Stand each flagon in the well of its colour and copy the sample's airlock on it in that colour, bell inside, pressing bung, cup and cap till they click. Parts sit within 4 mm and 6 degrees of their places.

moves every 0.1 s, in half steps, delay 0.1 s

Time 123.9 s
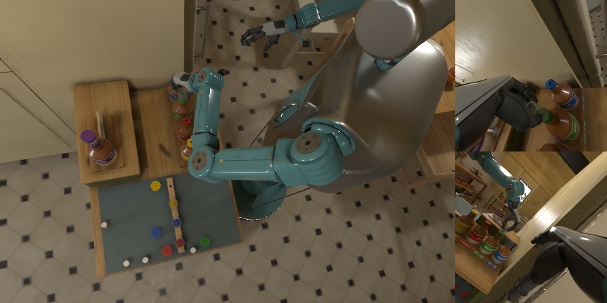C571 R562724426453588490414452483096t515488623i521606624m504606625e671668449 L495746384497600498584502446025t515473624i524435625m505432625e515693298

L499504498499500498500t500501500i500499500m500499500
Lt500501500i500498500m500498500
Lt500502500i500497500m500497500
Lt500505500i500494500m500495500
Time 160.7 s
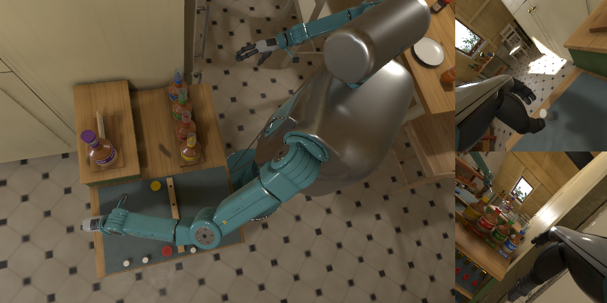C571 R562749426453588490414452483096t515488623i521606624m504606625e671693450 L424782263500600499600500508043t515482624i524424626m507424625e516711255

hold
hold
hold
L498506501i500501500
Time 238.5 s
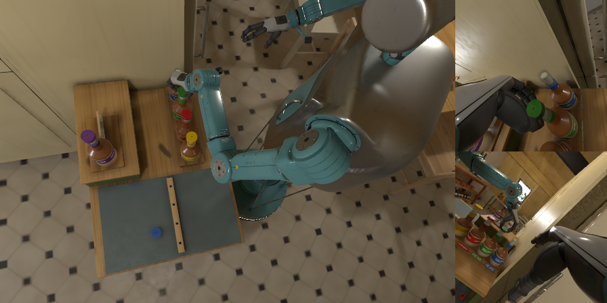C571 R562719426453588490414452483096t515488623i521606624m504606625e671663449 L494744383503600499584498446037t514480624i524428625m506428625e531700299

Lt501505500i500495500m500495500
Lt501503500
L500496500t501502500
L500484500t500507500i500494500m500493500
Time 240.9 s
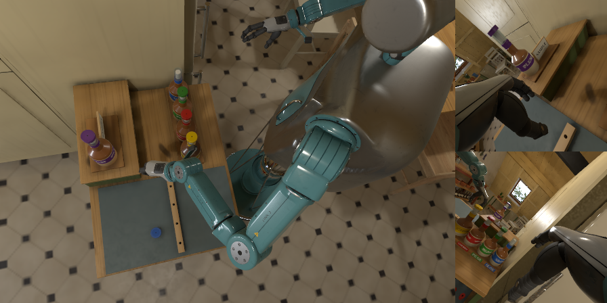C571 R562719426453588490414452483096t515488623i521606624m504606625e671663449 L475757303501600500599499484064t515493624i524414625m506414625e541688242

L490548401500482500500
L490550401499484503500
L492552402499484503500
L495556403498486501500
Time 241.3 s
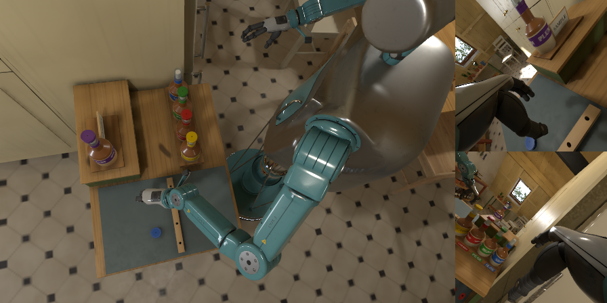C571 R562719426453588490414452483096t515488623i521606624m504606625e671663449 L473769279501600500600499498064t515493624i524414625m506414625e546686237

L497558406498488501500
L496560415500490500500
L498560427500492500500
L499550451
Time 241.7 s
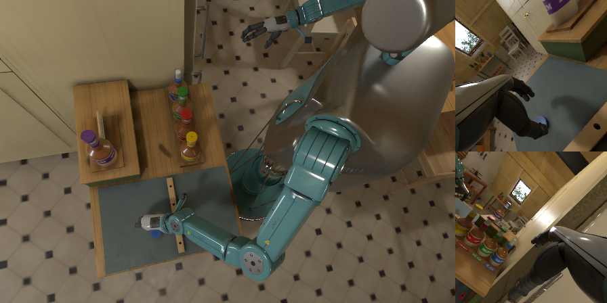C571 R562719426453588490414452483096t515488623i521606624m504606625e671663449 L471781260501600500600499506064t515493624i524414625m506414625e547688239

L501536476
L501520491
hold
hold
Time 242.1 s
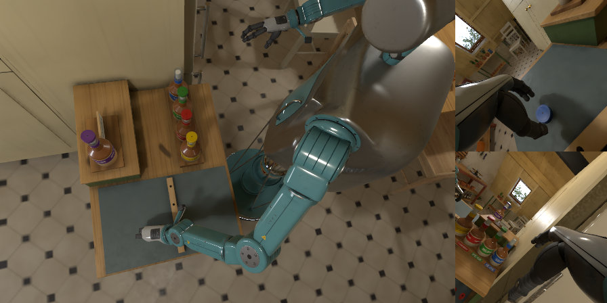C571 R562719426453588490414452483096t515488623i521606624m504606625e671663449 L471788255501600500600499507064t515493624i524414625m506414625e546690241

hold
hold
L498520501t500493500i500507500m500505500
L498540501501500502500t500488500i500512500m500511500
L500544504t500487500i500513500m500512500
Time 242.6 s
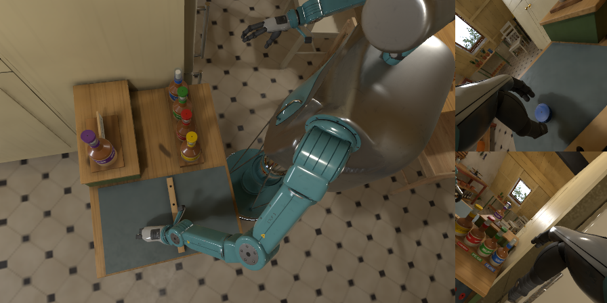C571 R562719426453588490414452483096t515488623i521606624m504606625e671663449 L471791255501600500600499508057t515489624i524418625m506416625e546691243

L501534502t500489500i500512500m500511500
L500518500t500490500i500511500m500511500
Lt500501500i500501500m500505500
Lt501491498i499502499m500501499
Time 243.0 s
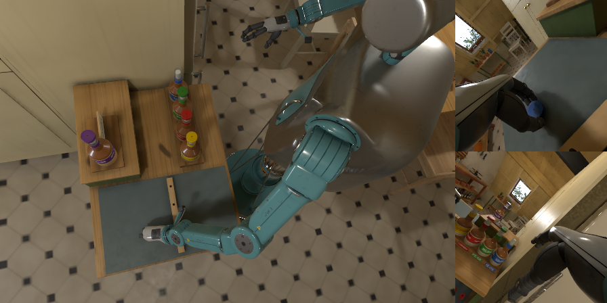C571 R562719426453588490414452483096t515488623i521606624m504606625e671663449 L471796256500600500600500507036t515480625i524430626m506429626e544695250

Lt502479495i498507498m500505497
Lt503472492i498512497m499510496
hold
Lt503473492i498516496m500514496
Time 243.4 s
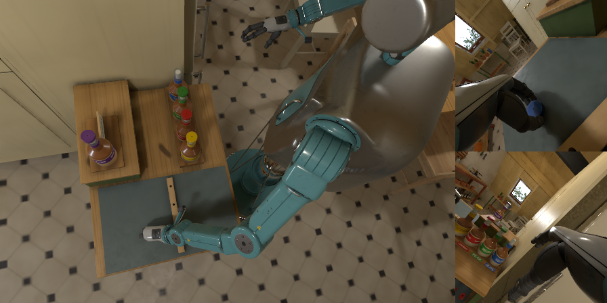C571 R562719426453588490414452483096t515488623i521606624m504606625e671663449 L471796256500600500600500507033t515477624i524429625m506428625e544695250

hold
Lt502473492
L501492502
L500474504
L499452518t502475493i499513497m500511497
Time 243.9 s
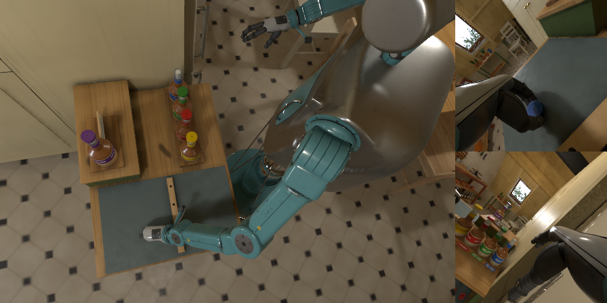C571 R562719426453588490414452483096t515488623i521606624m504606625e671663449 L471795256500600500600500507033t515478624i524430625m506429625e545694247

L498434542500502500500t502481495i499510498m500509497e515472457
L499430567500508500500t502479495i498511498e508472462
L500432584500510500500t502476493i498513497m499511496e501480476
L503438592500512500500t502474492i498514496m499513496e495488489
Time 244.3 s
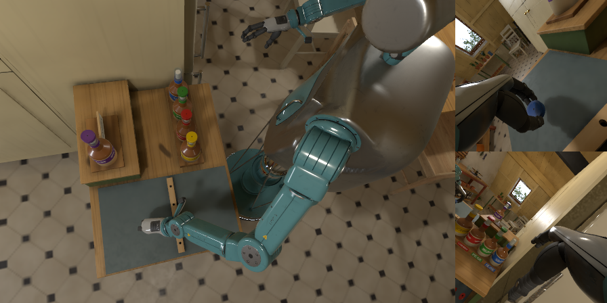C571 R562719426453588490414452483096t515488623i521606624m504606625e671663449 L471782266500600500600500504033t515478624i524430626m507429625e547689240

L502442596500514500500t503472492i498515496
L501446599500516500500
L502450601500516500500
L505452602500518500500
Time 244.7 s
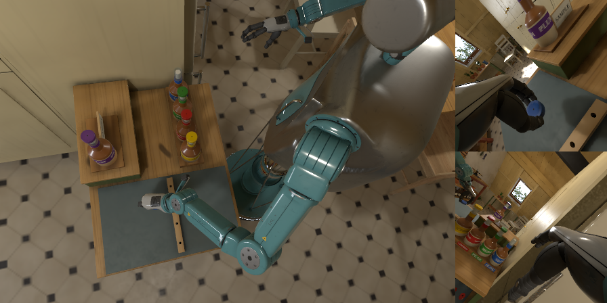C571 R562719426453588490414452483096t515488623i521606624m504606625e671663449 L472771284499600500600501496033t515478624i524430625m506429625e546689241

L505454604501518497500
L505454604501518497500t502475493i498513497m500511496
L507456603500520500500t502478494i498512497m500510497
L508458605500520500500t502481495i498510497m500509497
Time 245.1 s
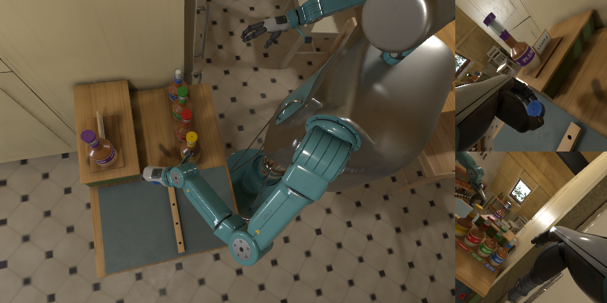C571 R562719426453588490414452483096t515488623i521606624m504606625e671663449 L473761305500600500599500483033t515478624i524430625m506429625e541692246

L508460605502520499500e468514548
L511460606502520499500e467514552
L512460605500522500500t502479495i499511498
L512462605500522500500t501481495
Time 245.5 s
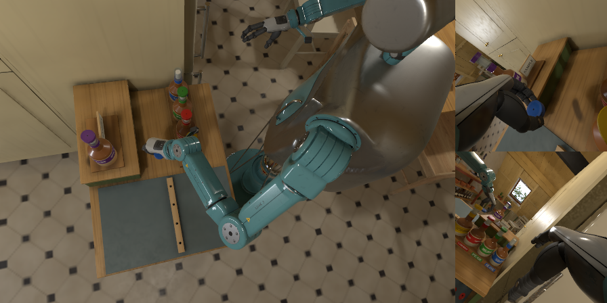C571 R562719426453588490414452483096t515488623i521606624m504606625e671663449 L475752327500600500595500469033t515478624i524430625m506429625e535695257

L512462605502520499500
L512464605502518499500
L513464607500518500500
L515466606500518500500
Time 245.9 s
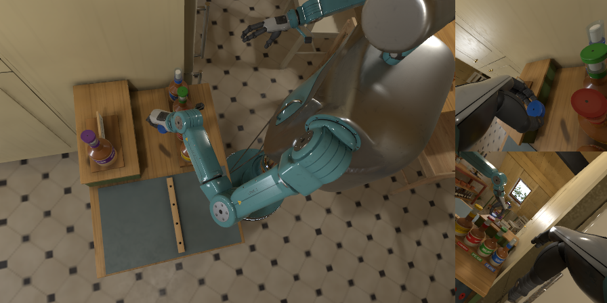C571 R562719426453588491414452483096t515488623i521606624m504606625e671663449 L478744350500600500589500455033t515478624i524430626m506429625e530698271

L518468607500518500500
L520470606500516500500
L520470606502516499500
L520472606502514499500e486480588
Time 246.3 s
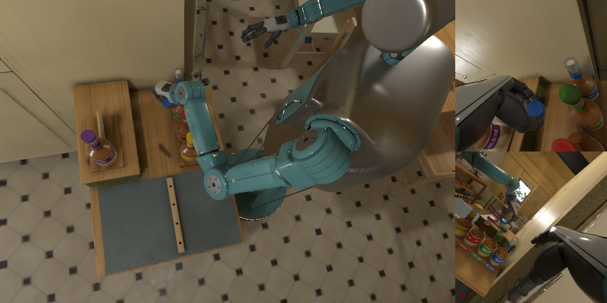C571 R562719426453588491414452483096t515488623i521606624m504606625e671663449 L482737375500600500582500443033t515478624i524430626m506429625e525697295

L520476608501514502500
L521482604501510502500t502479495i498511497
L521492595502508499500t502476493i498513496m500511496
L519504572t502473492i498514496m500512496
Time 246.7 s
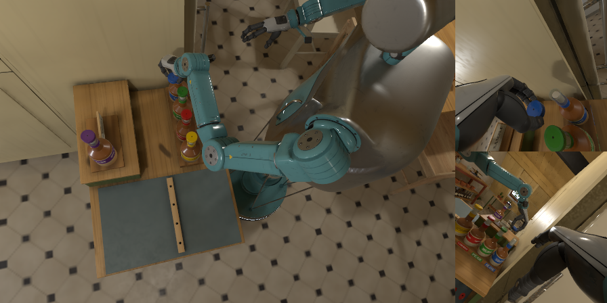C571 R562719426453588490414452483096t515488623i521606624m504606625e671663449 L487733397500600500577500436033t515478624i524430625m506429625e525692313

L512514545t503472492i498515496m500513496
L506516519
L500508506501500502500t502479495i498511497m500509497
Lt502480495i499510497m500508497
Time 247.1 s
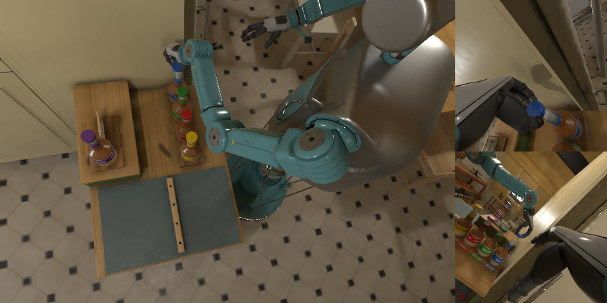C571 R562719426453588490414452483096t515488623i521606624m504606625e671663449 L489735405500600500576500435033t515478624i524431625m506430625e527691319

hold
hold
hold
hold
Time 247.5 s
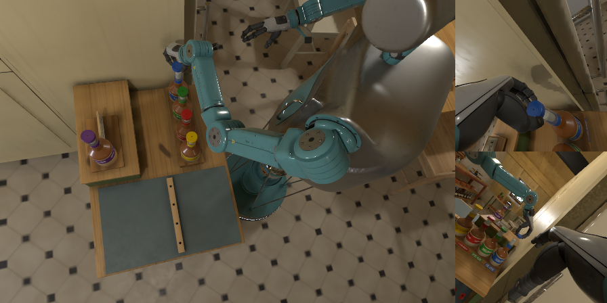C571 R562719426453588490414452483096t515488623i521606624m504606625e671663449 L489735406500600500576501435033t515478624i524431625m506429625e527691319

hold
L503514501498500496500
L503526501
L501526502500500496500
L500522500
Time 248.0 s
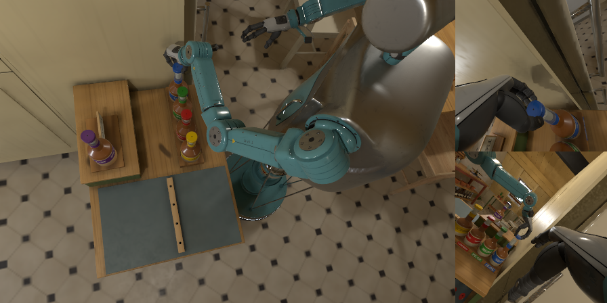C571 R562719426453588490414452483096t515488623i521606624m504606625e671663449 L489738406501600500576499435033t515478624i524431625m506429625e527691320

L500516500500500500500
L500512500
L500506500
hold
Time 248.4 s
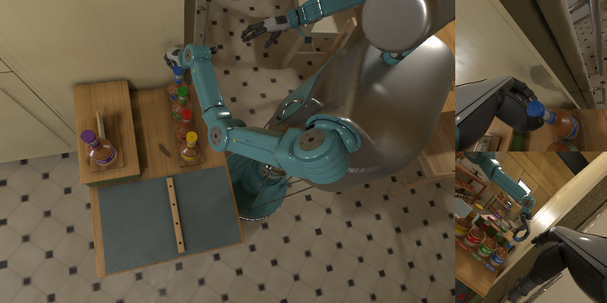C571 R562719426453588490414452483096t515488623i521606624m504606625e671663449 L489741406502600500576498435033t515478624i524431625m506429625e528691320

hold
L499510498
L501520497
L503522497
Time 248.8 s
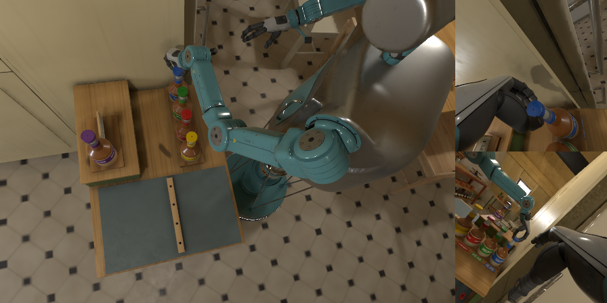C571 R562719426453588490414452483096t515488623i521606624m504606625e671663449 L489743406502600500576499435033t515478624i524431625m506430625e529691320

L505522496t503479495i498511498
L504520494t503476494i497512497m500510497
Lt503474492i497514496m500512496
Lt503473492i498515496
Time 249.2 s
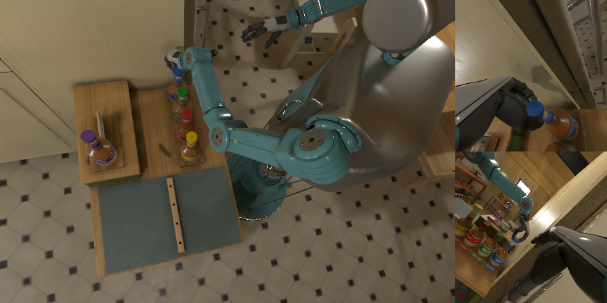C571 R562719426453588490414452483096t515488623i521606624m504606625e671663449 L489744406501600501576500435032t514477624i524431625m506430624e529692320

Lt504473492
hold
L502516495t502482496i498509498m500508498
L501510497t500496500i499502500m500502500
L500504500t500501500i500499500m500499500
Lt500501500i500499500m500499500
Lt500501500i500498500m500498500
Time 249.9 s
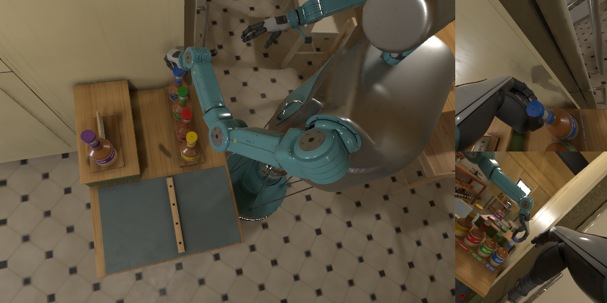C571 R562719426453588490414452483096t515488623i521606624m504606625e671663449 L489743406502600500576499435035t514479624i524430625m506429625e529691320

Lt500502500i500498500m500498500
Lt500504500i500495500m500495500
Lt501504500i500494500m500495500
Lt501502500i500496500m501497501
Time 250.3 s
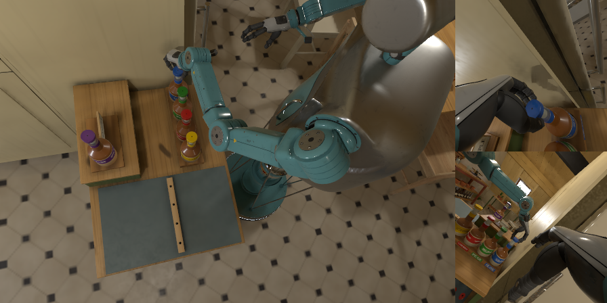C571 R562719426453588490414452483096t515488623i521606624m504606625e671663449 L489744406502600500576498435041t514482624i524427625m506425624e529691320

hold
hold
L501484502t500501500
L502466499t500507500i499494500m500494500
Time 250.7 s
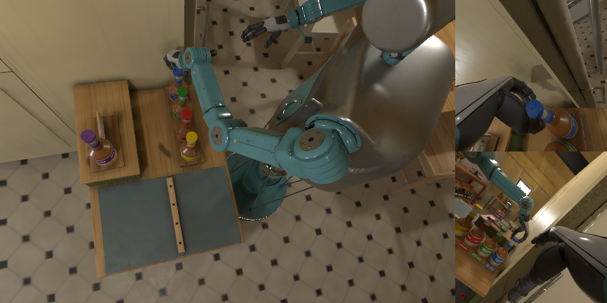C571 R562719426453588490414452483096t515488623i521606624m504606625e671663449 L489744406502600500576498435046t515484624i524423625m507422625e529691320

L508448488t500512500i499488500m500488500
L515438474t500515500i500484500m500485500
L528428456i500489500e486512456
L538424444e483512448
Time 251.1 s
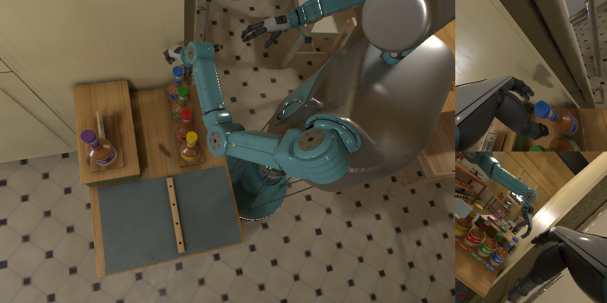C571 R562719426453588490414452483096t515488623i521606624m504606625e671663449 L492732402502600500576499435073t515497625i524408625m507409626e528692317

L545424434e474502441
L546430432e474498446
L545442434e484500455
L539458443
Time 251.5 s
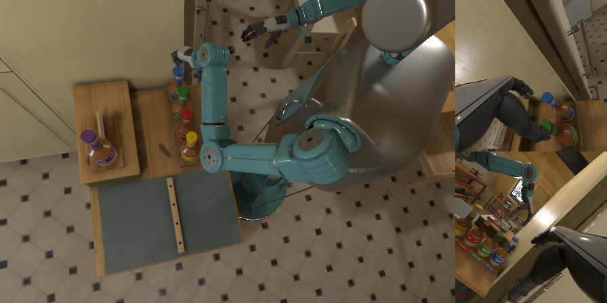C571 R562719426453588490414452483096t515488623i521606624m504606625e671663449 L501717389501600500576499435079t515500624i524406625m507406625e523694305

L529480460
L516500476
L507506491
hold
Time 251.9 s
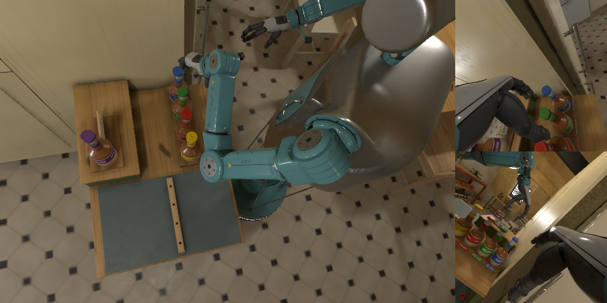C571 R562719426453588490414452483096t515488623i521606624m504606625e671663449 L506714381502600500576499435079t515500624i524406625m507406625e523695298

L500500500
hold
hold
hold
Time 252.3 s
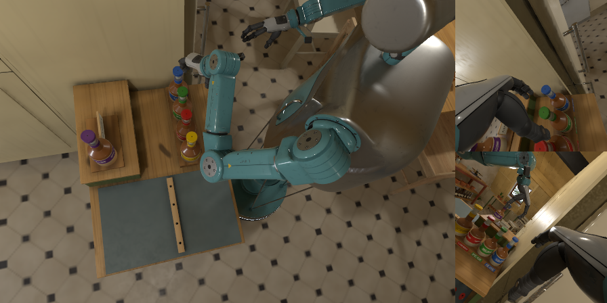C571 R562719426453588490414452483096t515488623i521606624m504606625e671663449 L506714381502600500576498435079t515500624i524406625m507406625e523695298

hold
hold
hold
